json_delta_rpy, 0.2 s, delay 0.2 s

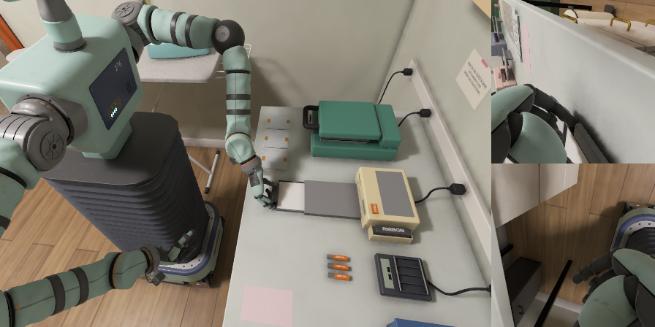R 312 -255 26, 61 79 -5, -8 0 -100, 48, tips 13 -2 104, 13 81 105, 6 37 62. L 520 -82 14, 64 13 -76, -5 99 13, 35, tips 9 -5 104, 13 -70 105, 5 -37 63. Camera 552 -537 719, -15 63 -76, 99 15 -7

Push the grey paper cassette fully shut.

{"right": {"position": {"x": -0.1, "y": 0.0, "z": 0.0}, "grip": 0.59}, "left": {"position": {"x": 11.7, "y": 0.0, "z": -0.6}, "grip": 0.40, "thumb": {"thumb_x": 0.2, "thumb_y": -0.9, "thumb_z": -0.9}, "index": {"index_x": -0.1, "index_y": -1.6, "index_z": 0.2}}}
